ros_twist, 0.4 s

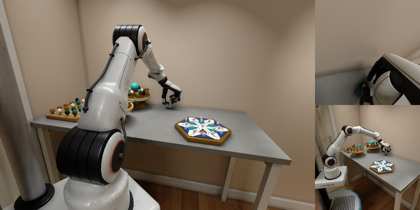R 742 328 31, 3 -1 -100, 96 -28 3, 7, tips 24 46 154, 25 87 156, 9 62 105, -14 57 94, -30 56 84. Base. Camera -46 -300 361, 68 66 -32, 70 -71 3

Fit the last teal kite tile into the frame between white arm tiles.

twist: {linear: {x: -0.001, y: -0.002, z: -0.046}, angular: {x: 0.00, y: 0.00, z: 0.02}}
gripper: {position: 0.004}
thumb: {thumb_x: 0.000, thumb_y: 0.007, thumb_z: 0.000}
index: {index_x: 0.000, index_y: -0.007, index_z: 0.001}
middle: {middle_x: 0.000, middle_y: 0.000, middle_z: 0.000}
ring: {ring_x: 0.000, ring_y: 0.000, ring_z: 0.000}
little: {little_x: 0.000, little_y: 0.000, little_z: 0.000}
cmd_vel: {linear: {x: 0.000, y: 0.000}, angular: {z: 0.000}}
